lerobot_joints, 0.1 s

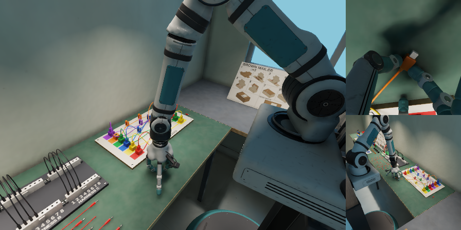R joints -18 46 123 -17 10 18, 441 109 776, 2 -5 -100, 96 27 1, 54, tips 0 -16 147, 112 -36 129, 9 11 147, -44 61 147, -54 -18 147. Torso joints 735. Base. Camera 162 532 1367, 41 -74 -54, -85 -52 7
{"j1.pos": -17.7, "j2.pos": 46.3, "j3.pos": 123.4, "j4.pos": -16.6, "j5.pos": 10.4, "j6.pos": 18.1, "grip.pos": 34, "thumb_x.pos": 0.0, "thumb_y.pos": -15.7, "thumb_z.pos": 147.0, "index_x.pos": 112.0, "index_y.pos": -36.4, "index_z.pos": 129.2, "middle_x.pos": 9.4, "middle_y.pos": 10.6, "middle_z.pos": 146.7, "ring_x.pos": -44.2, "ring_y.pos": 61.0, "ring_z.pos": 146.6, "little_x.pos": -54.3, "little_y.pos": -17.5, "little_z.pos": 146.8, "t1.pos": 735.2, "forward.pos": 0.0, "left.pos": 0.0, "turn_left.pos": 0.0}

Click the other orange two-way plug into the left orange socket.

{"j1.pos": -17.7, "j2.pos": 46.4, "j3.pos": 123.3, "j4.pos": -16.6, "j5.pos": 10.4, "j6.pos": 18.1, "grip.pos": 25, "thumb_x.pos": 0.0, "thumb_y.pos": -10.4, "thumb_z.pos": 146.7, "index_x.pos": 111.1, "index_y.pos": -35.6, "index_z.pos": 129.8, "middle_x.pos": 10.3, "middle_y.pos": 3.6, "middle_z.pos": 143.8, "ring_x.pos": -44.2, "ring_y.pos": 61.3, "ring_z.pos": 146.5, "little_x.pos": -54.2, "little_y.pos": -17.4, "little_z.pos": 146.8, "t1.pos": 735.1, "forward.pos": 0.0, "left.pos": 0.0, "turn_left.pos": 0.0}
